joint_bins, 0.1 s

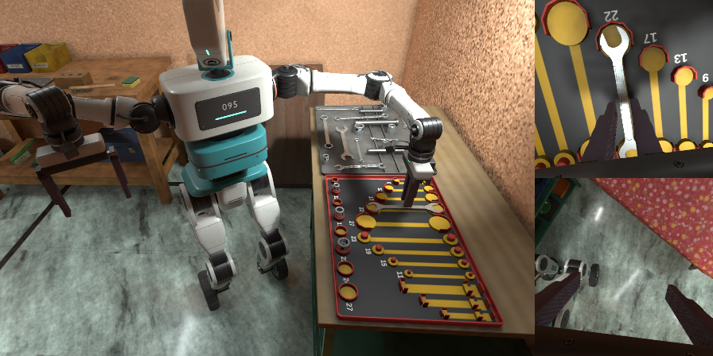R joints 19 113 5 116 -59 101 -154, 299 -411 258, 0 0 -100, 0 -100 0, 128. L joints 83 62 -83 81 -93 90 -101, 503 428 53, 0 0 -100, -87 50 0, 21. Torso joints 342. Base. Camera 1028 -267 787, -72 30 -63, 43 90 -5

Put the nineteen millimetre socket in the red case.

128 128 128 128 128 128 128 255 131 135 130 134 130 133 130 42 128 128 128 128
